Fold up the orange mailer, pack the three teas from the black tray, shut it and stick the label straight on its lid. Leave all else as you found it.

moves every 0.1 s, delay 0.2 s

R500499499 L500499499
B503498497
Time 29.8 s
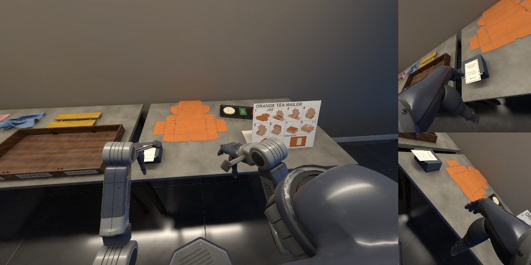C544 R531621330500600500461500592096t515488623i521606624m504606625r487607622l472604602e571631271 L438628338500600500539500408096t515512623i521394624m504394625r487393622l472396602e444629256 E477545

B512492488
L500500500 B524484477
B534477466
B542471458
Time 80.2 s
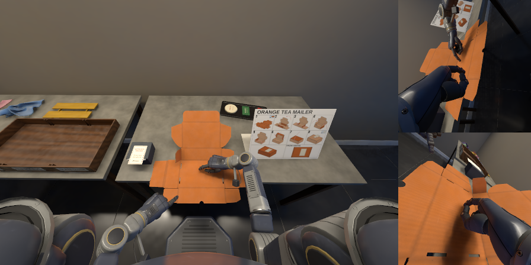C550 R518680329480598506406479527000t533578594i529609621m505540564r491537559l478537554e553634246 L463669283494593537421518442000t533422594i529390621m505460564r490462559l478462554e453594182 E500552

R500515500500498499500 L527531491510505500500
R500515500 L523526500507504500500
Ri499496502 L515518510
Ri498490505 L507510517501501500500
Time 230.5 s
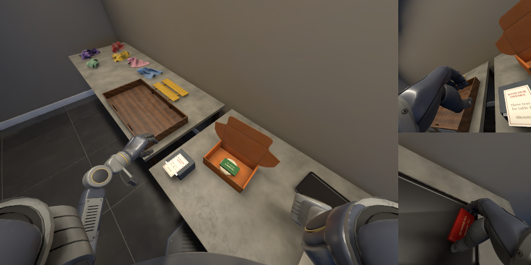C550 R684676255501600500594499534089t515494625i521598626m504598625r487598622l472603603e588622270 L448631337524583550463556426030t515476625i521431625m504431625r487430622l472428609e426625219 E500552

Rt499504501i500501500m500499500r500499500l500494503
Rt501515502i500499501m500497500l500494503
Rt501523502i500494501m500494500r500497500
Rt501526501i500488501m500492500r500496501
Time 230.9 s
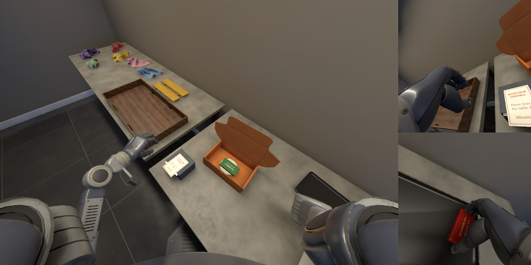C550 R684676255501600500594499534089t515492624i521596625m504597625r487596621l472598606e588622270 L448631337524583551463556426030t515476625i521431625m504431625r487430622l472428609e426625219 E500552

Rt500523501i500487501r500495501
Rm500491500
hold
Rt499522501
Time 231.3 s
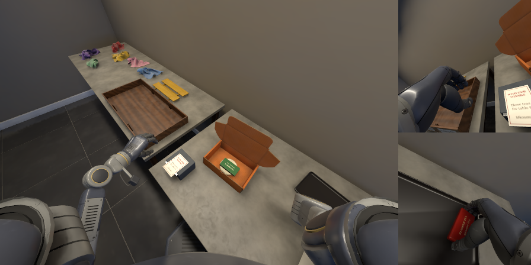C550 R684676255501600500594499534085t516497625i521597625m504597625r487597622l472593608e588622270 L448631337524583551463556426030t515476625i521431625m504431625r487430622l472428609e426625219 E500552

hold
R498496500
R497490502
R492484507
R484478515
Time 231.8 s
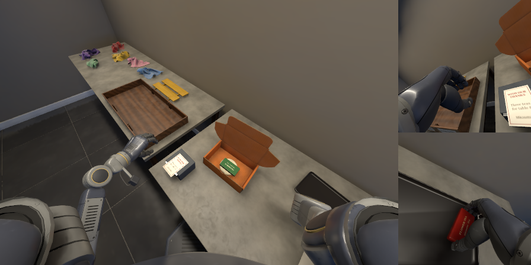C550 R684675255501600500594499534085t516497625i521596625m504596625r487596622l472593608e588622270 L448631337524583551463556426030t515476625i521431625m504431625r487430622l472428609e426625219 E500552

R476476525500497500500e477507511
R470477534500493501500
R465480539499489501500
R462482541498485502500
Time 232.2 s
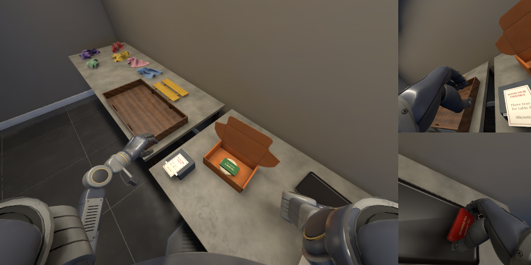C550 R676666264501600499593499537085t516497625i521596625m504596625r487596622l472593608e581624273 L448631337524583551463556426030t515476625i521431625m504431625r487430622l472428609e426625219 E500552

R463484536498483502500
R466486528499484502500
R466488522499485501500t498522501r501496500
R464489519499484501500
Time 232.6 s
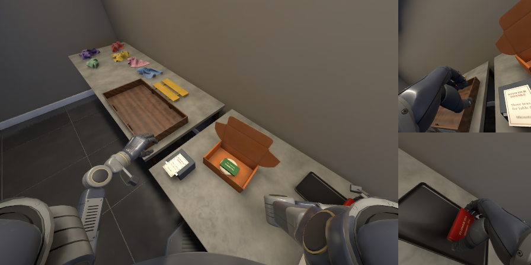C550 R663659279500600497584502554085t516497625i521596625m504596625r487596622l472593608e569628272 L448631337524583550463556426030t515476625i521431625m504431625r487430622l472428609e427625219 E500552

R455489517499479502500
R443488514499473502500
R434489509499469502500
R430491504499467502500
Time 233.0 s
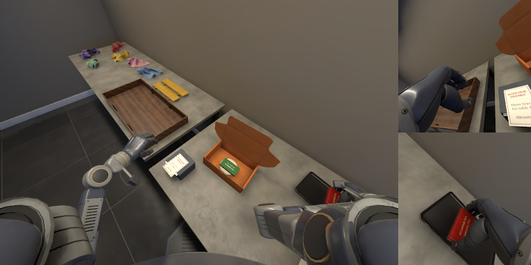C550 R646654288500600495568504574085t516496624i521596625m504596625r487596621l472593608e561631266 L448631337524583550463556426030t515476625i521431625m504431625r487430622l472428609e427625219 E500552

R435494501500470502500
R447498500500476502500
R458500500500480502500
R464500501501483502500
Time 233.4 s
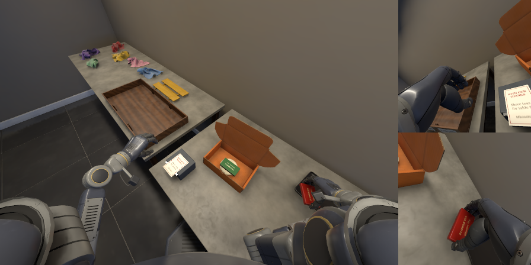C550 R615650291502600493524507597085t515496624i521596625m504596625r488597621l472593608e550634248 L448631337524583551463556426030t515476625i521431625m504431625r487430622l472428609e427625219 E500552

R464500502501484502500
R462500504501483501500
R460500507501482501500
R459500510501482501500
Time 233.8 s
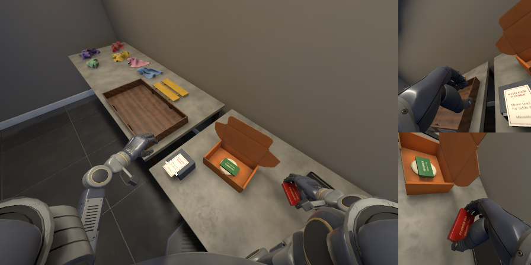C550 R598650292502600494497506600085t515496624i521596625m504596625r487597621l472593608e545632234 L448631337524583550463556426030t515476625i521431625m504431625r487430622l472428609e427625219 E500552

R457500514501482501500
R455500518501482501500
R454500522501482502500
R454499526501482502500
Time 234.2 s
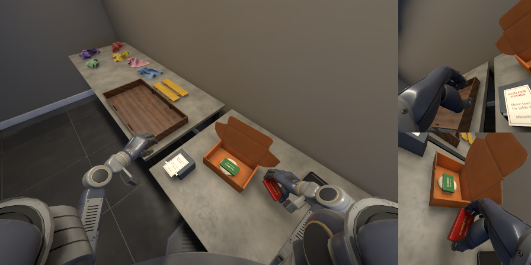C550 R580650298503600495470505595085t515496624i521596625m504596625r487597621l472593608e544630224 L448631337524583551463556426030t515476625i521431625m504431625r487430622l472428609e427625220 E500552

R456498530502482501500
R459498533502484501500
R461498534501486501500
R462497534501486501500
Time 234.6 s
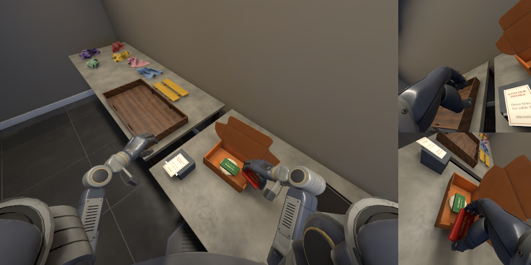C550 R560650310502600498445503583085t515496624i521596625m504596625r487597621l472593608e550631226 L448631337524583551463556426030t515476625i521431625m504431625r487430622l472428609e427625220 E500552

R465497532502487501500
R468497529502489501500
R478498520501492501500
R490499508
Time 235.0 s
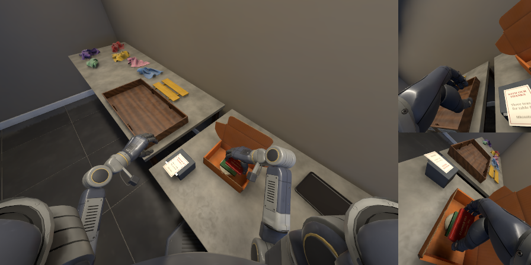C550 R545649323501600499431502572085t515496624i521596625m504596625r487597621l472593608e553634241 L448631337524583550463556426030t515476625i521431625m504431625r487430622l472428609e427625219 E500552

hold
R501499498
hold
hold
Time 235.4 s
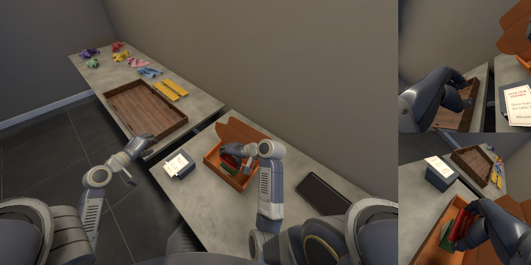C550 R539649328501600500426501567085t515496624i521596625m504596625r487597621l472593608e553634247 L448631337524583551463556426030t515476625i521431625m504431625r487430622l472428609e427625219 E500552

hold
R502500499
hold
R501500499
hold
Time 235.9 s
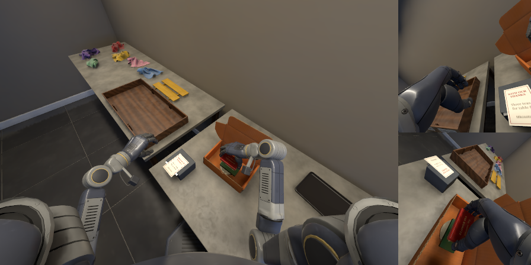C550 R540649328501600500426501567085t515496624i521596625m504596625r487597621l472593608e553634247 L448631337524583550463556426030t515476625i521431625m504431625r487430622l472428609e427625219 E500552

Rt500521501i499488501m501492500r500495501
R501502500
R503512502
R505524504
R506530504
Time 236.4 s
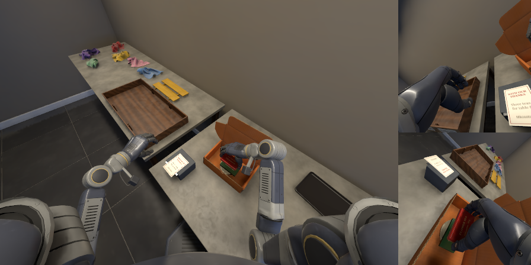C550 R540650329501600500426501567085t516496624i521596625m504596625r487596622l472593608e553634247 L448631337524583550463556426030t515476625i521431625m504431625r487430622l472428609e427625219 E500552

R506529504
R504525503
R503520502
R502516501
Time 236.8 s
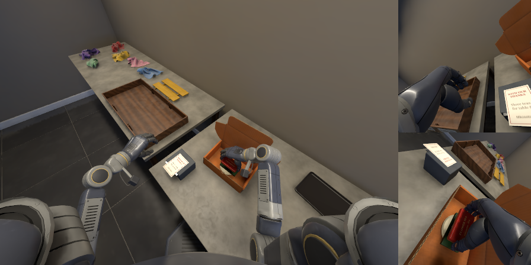C550 R542661331501600499426501567085t516496624i521596625m504596625r487596622l472593608e553634245 L448631337524583550463556426030t515476625i521431625m504431625r487430622l472428609e427625219 E500552

R501512500
R501507499
R501503499
hold
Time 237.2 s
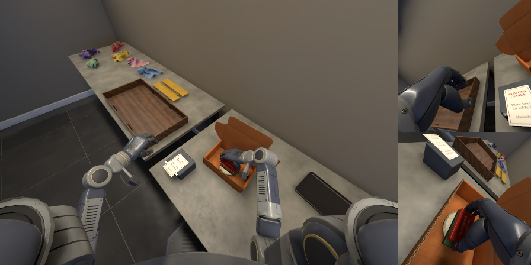C550 R543669332500600500426500567085t516496624i521595625m504596625r487596622l472593608e553634243 L448631337524583551463556426030t515476625i521431625m504431625r487430622l472428609e427625219 E500552

hold
R500500500500500500500
Rt500523502i500489502r500497500
R501500499
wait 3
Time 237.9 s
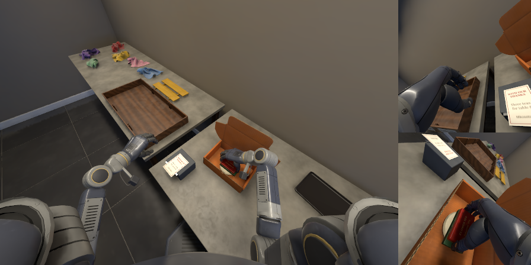C550 R543669332500600501426499567085t516496624i521596626m504596625r487596622l472593608e553634243 L448631337524583550463556426030t515476625i521431625m504431625r487430622l472428609e427625219 E500552

R500499499500500500500
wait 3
Rt500513501i500493501m500496500r500498500
Rt500502500i500499500m500499500r500499500
Rt500499500i500501500m500501500r500501500l500501500
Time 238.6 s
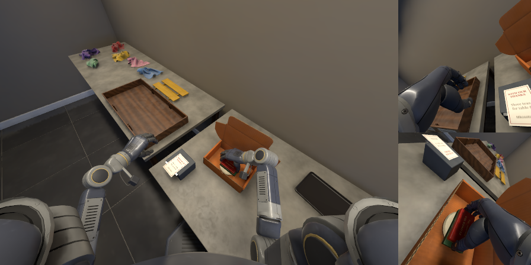C550 R543669332500600501426499567085t516496625i521596626m504596625r487596622l472593608e553634243 L448631337524583550463556426030t515476625i521431625m504431625r487430622l472428609e427625219 E500552

Rt500498500i500503500m500503500r500503500l500502499
Rt500497500i500503500m500504500r500504500l500504498
Rt500495499i500506499m500508500r500507500l500507497
Ri500505499m500507500r500507500l500507497
Rt499497499i500504499r500506500l500507497
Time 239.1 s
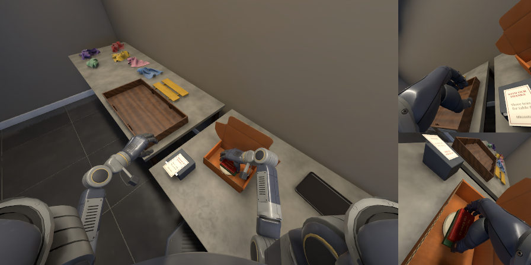C550 R543669332500600501426499567091t516493624i521599626m504599625r487599622l472593608e553634243 L448631337524583550463556426030t515476625i521431625m504431625r487430622l472428609e427625219 E500552

Rm500502500l500506497
Ri500501500
hold
hold
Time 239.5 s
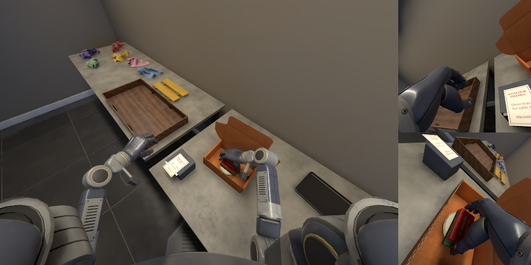C550 R543669332500600501426499567096t515488623i521605625m504606625r487606622l472601604e553634243 L448631337524583550463556426030t515476625i521431625m504431625r487430622l472428609e427625219 E500552

Ri500501500
hold
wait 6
R500495499
R500484498499500499500
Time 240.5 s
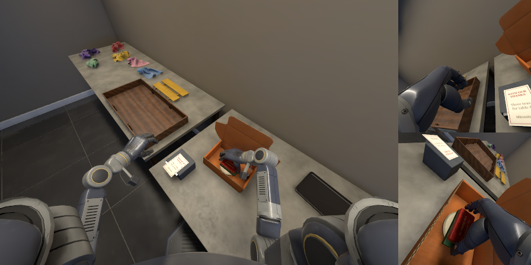C550 R543669332500600501426499567096t515488623i521604625m504606625r487607622l472604603e553634243 L448631337524583550463556426030t515476625i521431625m504431625r487430622l472428609e427625219 E500552

R498473496
R495470493
R493471490
R491474489
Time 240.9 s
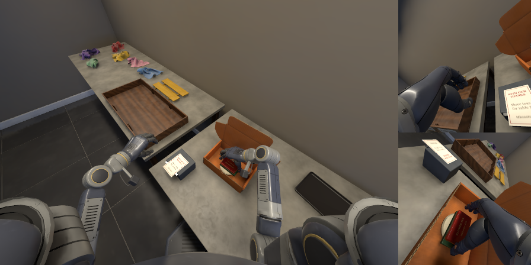C550 R542662331501600500426501567096t515488623i521604625m504606625r487607622l472604602e553634244 L448631337524583550463556426030t515476625i521431625m504431625r487430622l472428609e427625219 E500552

R492480490
R496490494
R499497498
hold
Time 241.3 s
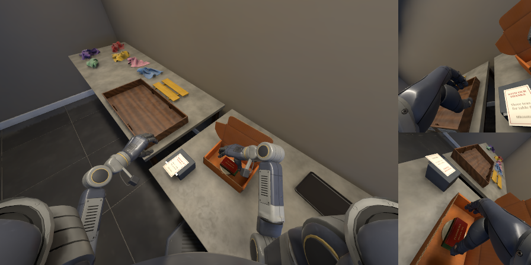C550 R539651328501600500426501567096t515488623i521604625m504606625r487607622l472604602e553634245 L448631337524583551463556426030t515476625i521431625m504431625r487430622l472428609e427625219 E500552

hold
hold
B500502495
B500506485
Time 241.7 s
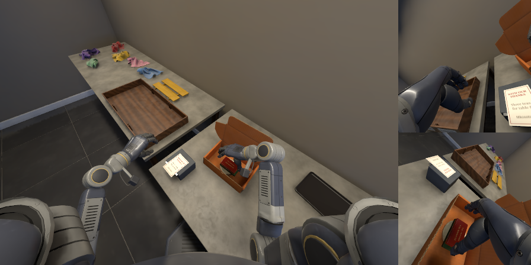C550 R538651327501600500426501567096t515488623i521604625m504606625r487607622l472604602e553634245 L448631337524583550463556426030t515476625i521431625m504431625r487430622l472428609e427625219 E500552

B500511473
B500515462
B500519451
B500523442
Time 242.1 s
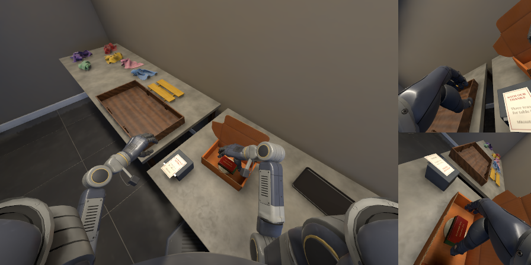C550 R538651327501600500426501567096t515488623i521604625m504606625r487607622l472604602e552634245 L448630337524583551463556426030t515476625i521431625m504431625r487430622l472428609e426625219 E500552

B500526434
B501528429
B501530425
B501530424
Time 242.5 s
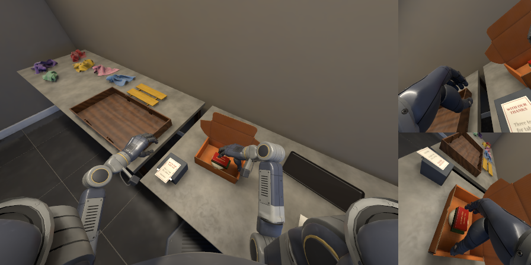C550 R538651327501600500426501567096t515488623i521604625m504606625r487607622l472604602e554634247 L448631337524583551463556426030t515476625i521431625m504431625r487430622l472428609e428625218 E500552

B501530424
B501529426
B501527430
B501525437
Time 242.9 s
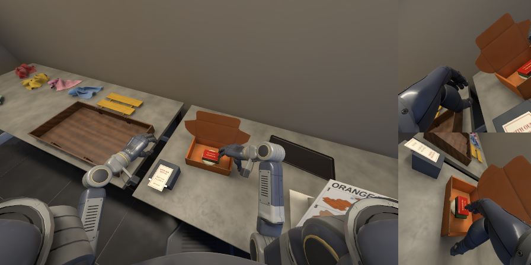C550 R539651327501600500426501567096t515488623i521604625m504606625r487607622l472604602e555634247 L448631337524583550463556426030t515476625i521431625m504431625r487430622l472428609e429625217 E500552

B501522445
B500518454
B500514465
B500509477
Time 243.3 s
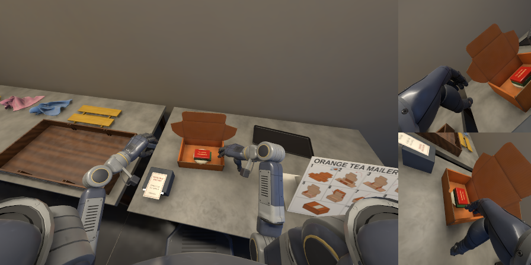C550 R539651327501600500426501567096t515488623i521604625m504606625r487607622l472604602e554634246 L449631337524583550463556426030t515476625i521431625m504431625r487430622l472428609e428625218 E500552

B500504489
hold
hold
hold
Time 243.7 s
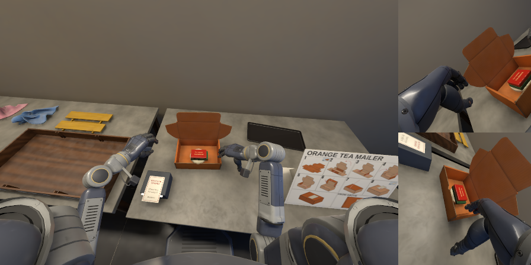C550 R539651327501600500426501567096t515488623i521604625m504606625r487607622l472604602e554634245 L449631337524583550463556426030t515476625i521431625m504431625r487430622l472428609e427625219 E500552

hold
hold
hold
hold
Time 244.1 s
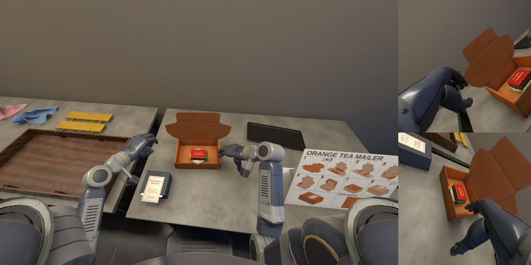C550 R538651327501600500426501567096t515488623i521604625m504606625r487607622l472604602e553634245 L448631337524583551463556426030t515476625i521431625m504431625r487430622l472428609e427625219 E500552

hold
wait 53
L501500499
L505500499499500498500
L511502499498501495500e508504503
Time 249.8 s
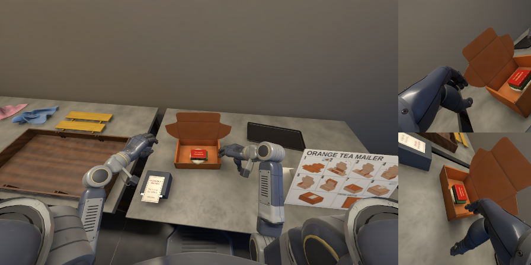C550 R539651327501600500426501567096t515488623i521604625m504606625r487607622l472604602e553634245 L448631337524583551463556426030t515476625i521431625m504431625r487430622l472428609e427625219 E500552

L518502499496502492500e515507506
L526502500494502489500e519509509
L533500501493503487500e522510513
L539495503493504485500e525511518
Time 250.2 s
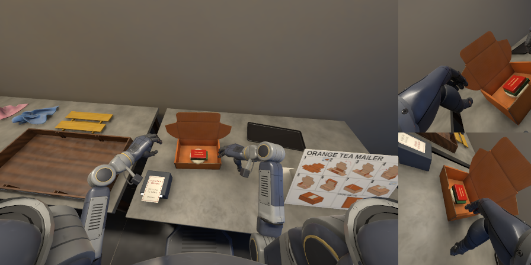C550 R539651327501600500426501567096t515488623i521604625m504606625r487607622l472604602e553634245 L455632337533582546467556424030t515476625i521431625m504431625r487430622l472428609e430626221 E500552

L542489506493505484500e527511523
L544484508493506485500e527511529
L543478510493508486500e526509535
L540471512494509488500e522507540
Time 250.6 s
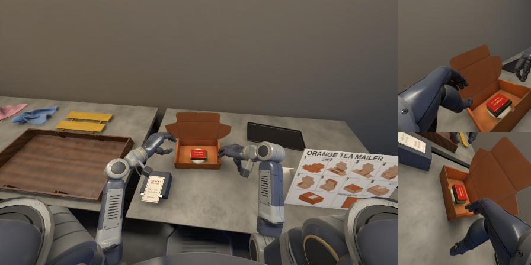C550 R538651327501600500426501567096t515488623i521604625m504606625r487607622l472604602e553634245 L472629339554577535474554420030t515476625i521431625m504431625r487430622l472428609e440631228 E500552

L536467513495509490500e517504544
L530466512495508494500e512502546
L520467512495507499500e504498549
L515469511495507502500e498494549
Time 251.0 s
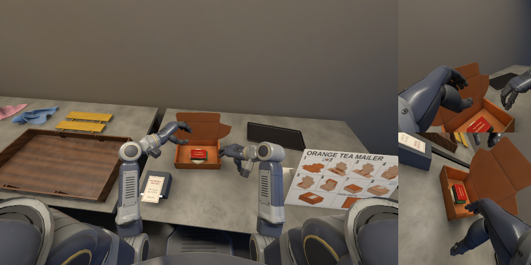C550 R538651327501600500426501567096t515488623i521604625m504606625r487607622l472604602e553634245 L490616344569569520473551418030t515476625i521431625m504431625r487430622l472428609e450634245 E500552

L507473511495505505500e492491547
L501479510495502508500e487489543
L496484508495500510500e482488538
L491489507495499510500e480487533
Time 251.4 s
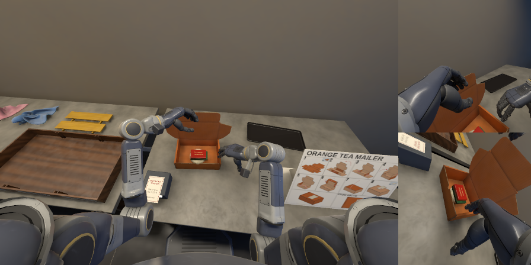C550 R538651327501600500426501567096t515488623i521604625m504606625r487607622l472604602e553634244 L495604349567574508463542417030t515476625i521431625m504431625r487430622l472428609e450632266 E500552

L488493507495498511500e480486528
L487495506495497510500e481486522
L487497504496496509500e484488517
L490498502497497507500e488492512
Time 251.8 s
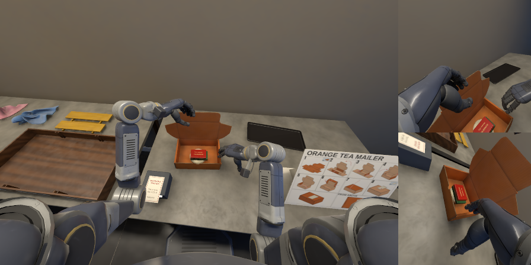C550 R538650327501600500426501567096t515488623i521604625m504606625r487607622l472604602e553634244 L492600352556583503459531414030t515476625i521431625m504431625r487430622l472428609e441626280 E500552

L494499501499498504500e492495507
L497499500
hold
L500499499500500500500
